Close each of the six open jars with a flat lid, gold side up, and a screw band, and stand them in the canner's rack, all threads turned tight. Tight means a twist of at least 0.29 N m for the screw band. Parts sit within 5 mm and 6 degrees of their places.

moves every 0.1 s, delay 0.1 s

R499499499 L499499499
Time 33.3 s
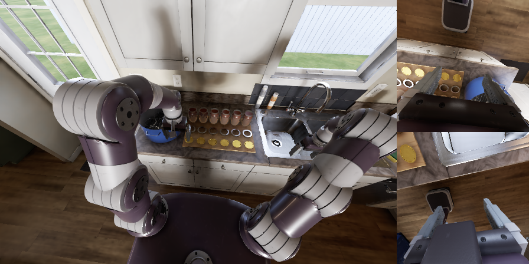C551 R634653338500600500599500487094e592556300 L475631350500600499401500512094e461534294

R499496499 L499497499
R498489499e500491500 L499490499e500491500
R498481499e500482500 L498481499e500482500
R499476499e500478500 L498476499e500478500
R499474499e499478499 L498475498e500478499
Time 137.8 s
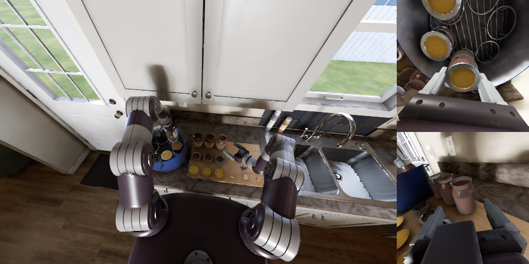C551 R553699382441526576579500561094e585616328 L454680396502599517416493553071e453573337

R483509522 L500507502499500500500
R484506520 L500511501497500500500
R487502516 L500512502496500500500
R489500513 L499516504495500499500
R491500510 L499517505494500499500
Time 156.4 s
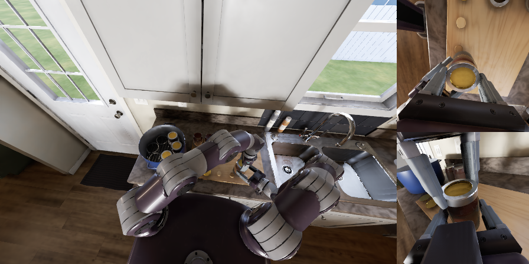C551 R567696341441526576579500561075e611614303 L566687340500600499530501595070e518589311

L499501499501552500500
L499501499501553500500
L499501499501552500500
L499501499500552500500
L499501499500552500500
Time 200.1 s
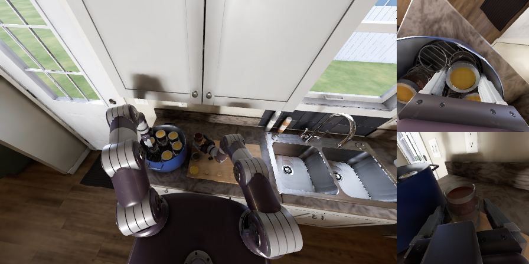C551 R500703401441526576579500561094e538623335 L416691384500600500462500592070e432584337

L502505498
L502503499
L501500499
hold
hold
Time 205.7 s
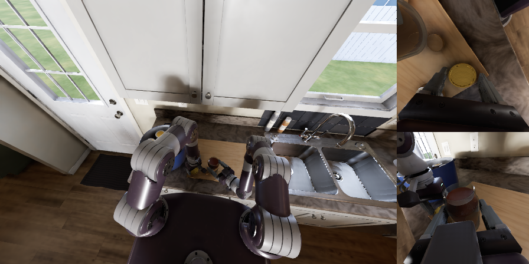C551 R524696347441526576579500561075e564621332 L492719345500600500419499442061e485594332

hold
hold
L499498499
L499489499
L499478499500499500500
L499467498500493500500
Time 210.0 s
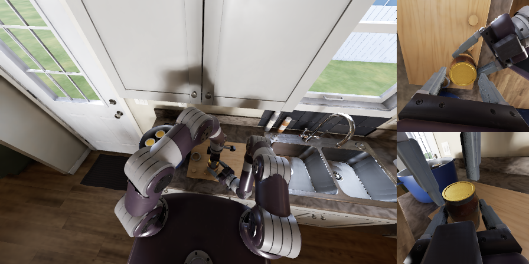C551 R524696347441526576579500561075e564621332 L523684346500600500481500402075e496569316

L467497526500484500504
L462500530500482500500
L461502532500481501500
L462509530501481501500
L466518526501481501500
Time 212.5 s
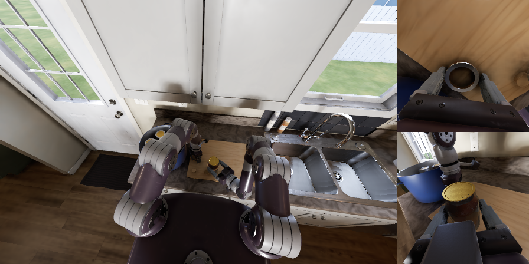C551 R524696346441526576579500561075e564621332 L496722371500600500544500410079e483603339

L500499499500500500497
hold
L499499499501500499474
hold
L499497499500500500500
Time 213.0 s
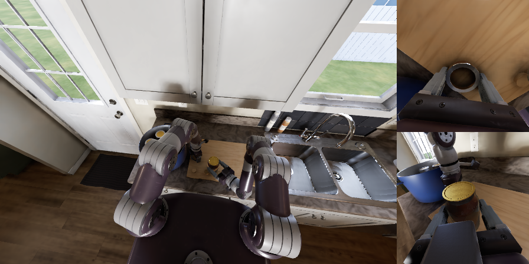C551 R524696347441526576579500561075e564621332 L496722371500600501543500410071e483603339

L499488499
L500477499
L500465498
L499456498
L499451498
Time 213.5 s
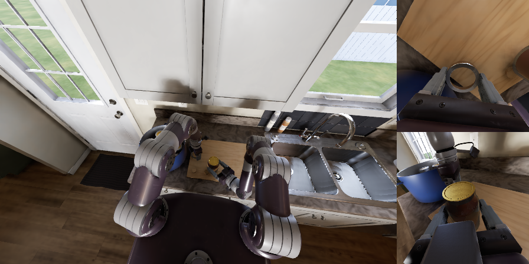C551 R524697346441526576579500561075e564621331 L496712371500600501544500410070e482594337

L500449498
L502449494
L506452487
L514467474
L521484461
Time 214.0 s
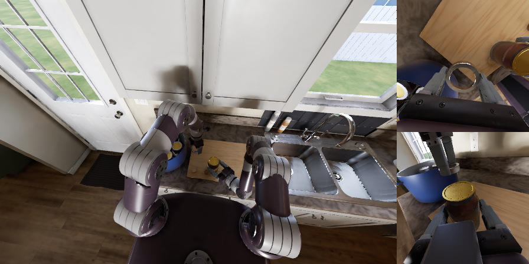C551 R524697346441526576579500561075e564621331 L497686368501600501543501410070e480572329

L524493456
L523497457
L518499466
L512500477
L505500487
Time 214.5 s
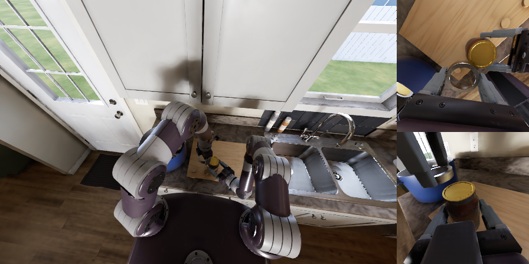C551 R524696347441526576579500561075e564621332 L509682348500600501543501410070e487565318

hold
hold
hold
L510500499
L522500500
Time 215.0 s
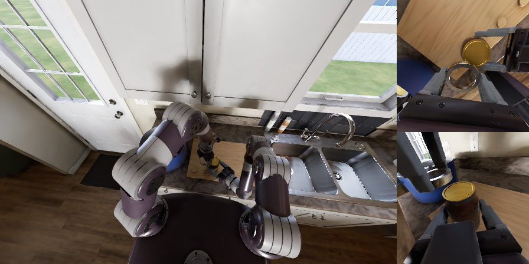C551 R524696347441526576579500561075e564621332 L510682345500600500544500410070e488564316

L528500501
L528501500
L520504500
L510507500
L502507499
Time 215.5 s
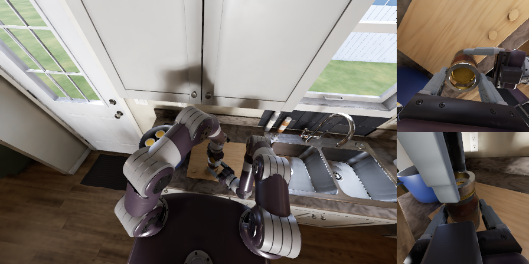C551 R523696347441526576579500561075e564621332 L523684346499600500543500410070e495569316

L499507499
L498506499
L499505499
L499503499
hold
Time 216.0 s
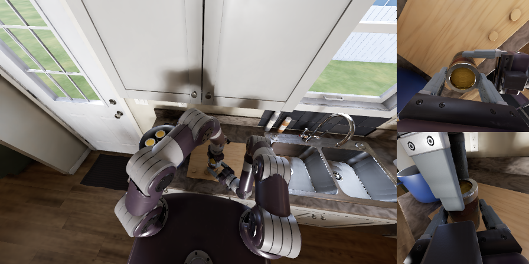C551 R524697347441526576579500561075e564621332 L524687346500600500543500410071e497572317

hold
L499501498500515500500
L499501498500530500500
L499501499501541500500
L498501499501548500500
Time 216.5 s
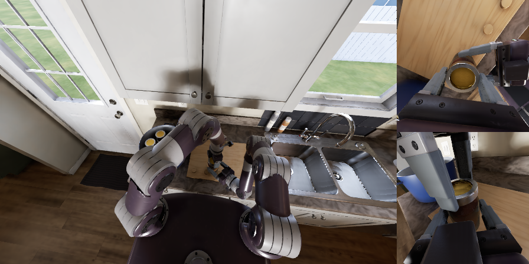C551 R524697347441527576579501561075e564621332 L524687346500600499523499403071e497572317

L498501498501552500500
L498501498501552501500
L499501499501552501500
L499502499500552500500
L498501499500552500500
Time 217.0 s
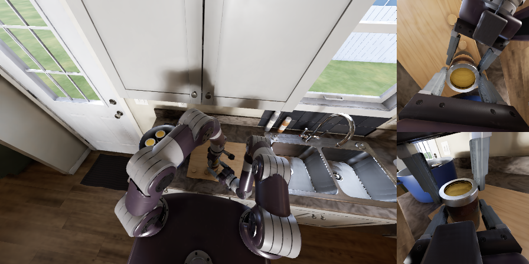C551 R524697347441527576579501561075e564621332 L524688346500600500428500431071e497572317

L498501499501552500500
L498501499501552501500
L498501499501552501500
L499502499500552501500
L499502499500552501500
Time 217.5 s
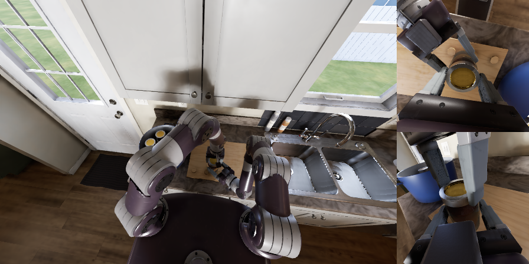C551 R524697347441526576579501561075e564621332 L523688346501600500402501522071e497572317

R499496498502499500500 L498501500501552501500
L498501500501552501500
L498501499501552501500
L499502500501552501500
L499502500502552501500
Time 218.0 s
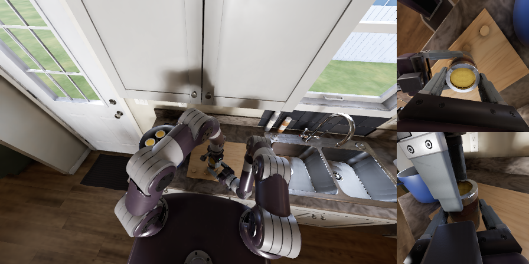C551 R524697347441526576579501561075e564621332 L523688346501600499464501593070e497572318

L499501500502552500500
L499501500501552500500
L499501500501552500500
L500502500502552500500
L500502499502552500500
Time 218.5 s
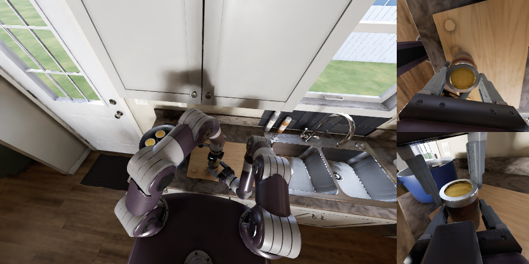C551 R524697347441526576579500561075e564621332 L523688346500600499557501582070e497572318

L500501499501552500500
L499501499501552500500
L499501499501551499500
L499502499500551500500
L499501499500543500500
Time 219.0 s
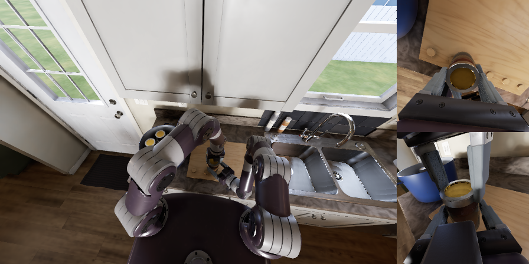C551 R524697347441526576579500561075e564621332 L523688346500600500600500509070e497572318

L499501499500533500500
L499501499500519500500
hold
hold
hold
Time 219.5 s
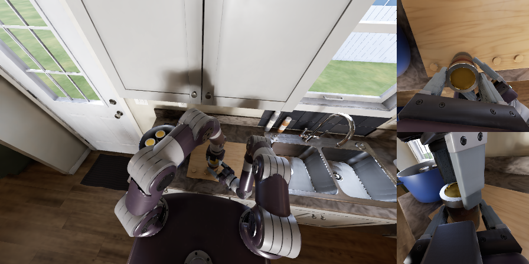C551 R524697347441526576579501561075e564621332 L523688346500600500591500460070e497572318

L499501498501500500510
hold
hold
hold
L499499499500493500500
